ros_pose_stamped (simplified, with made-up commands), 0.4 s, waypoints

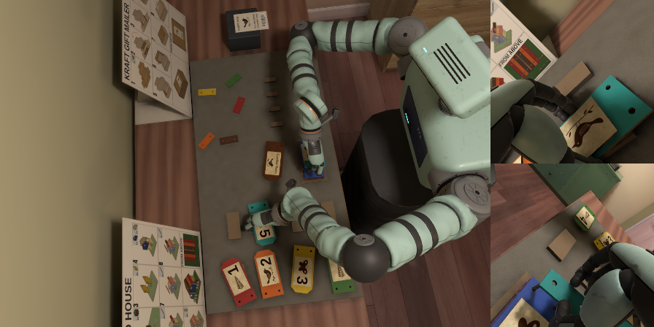R 366 15 84, -1 1 -100, -1 100 1, 11, tips 15 22 91, 15 55 91, 5 37 54. L 540 159 27, 2 0 -100, -99 -11 -2, 56, tips 13 -4 104, 18 -72 105, 3 -73 105. Base. Camera 561 431 1248, 1 -36 -93, -99 11 -5
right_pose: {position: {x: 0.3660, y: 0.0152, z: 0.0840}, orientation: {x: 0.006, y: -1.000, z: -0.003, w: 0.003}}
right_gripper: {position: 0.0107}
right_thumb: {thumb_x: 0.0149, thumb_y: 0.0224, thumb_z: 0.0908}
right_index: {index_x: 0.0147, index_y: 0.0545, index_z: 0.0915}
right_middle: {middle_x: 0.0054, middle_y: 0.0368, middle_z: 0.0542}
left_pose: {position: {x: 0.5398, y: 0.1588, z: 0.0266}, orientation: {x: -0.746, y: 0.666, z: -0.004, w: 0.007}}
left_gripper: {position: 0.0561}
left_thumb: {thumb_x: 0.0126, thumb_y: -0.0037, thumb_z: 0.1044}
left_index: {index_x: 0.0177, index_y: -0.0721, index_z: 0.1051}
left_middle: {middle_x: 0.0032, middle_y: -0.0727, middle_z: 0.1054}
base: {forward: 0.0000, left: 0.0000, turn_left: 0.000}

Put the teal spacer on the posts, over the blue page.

right_pose: {position: {x: 0.3641, y: 0.0277, z: 0.0840}, orientation: {x: 0.005, y: -1.000, z: -0.006, w: 0.002}}
right_gripper: {position: 0.0000}
right_thumb: {thumb_x: 0.0150, thumb_y: 0.0260, thumb_z: 0.0891}
right_index: {index_x: 0.0155, index_y: 0.0496, index_z: 0.0895}
right_middle: {middle_x: 0.0053, middle_y: 0.0369, middle_z: 0.0541}
left_pose: {position: {x: 0.5400, y: 0.1577, z: 0.0268}, orientation: {x: -0.742, y: 0.670, z: -0.007, w: 0.008}}
left_gripper: {position: 0.0424}
left_thumb: {thumb_x: 0.0129, thumb_y: -0.0117, thumb_z: 0.1045}
left_index: {index_x: 0.0176, index_y: -0.0663, index_z: 0.1051}
left_middle: {middle_x: 0.0032, middle_y: -0.0706, middle_z: 0.1052}
base: {forward: -0.0003, left: -0.0002, turn_left: 0.000}
